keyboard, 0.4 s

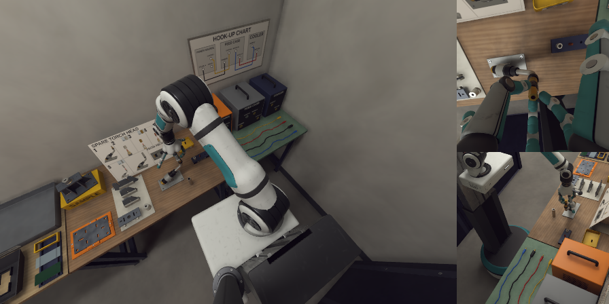R -304 785 496, 0 100 0, 87 0 -49, 23, tips 0 -19 147, 113 -36 129, 11 16 146, -11 16 147, -113 -37 129. Base. Camera 1006, 0 83 56, 100 0 0

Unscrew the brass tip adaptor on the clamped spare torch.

> x23 thumb 0 6 0 middle -1 -2 0 ring 4 -5 0
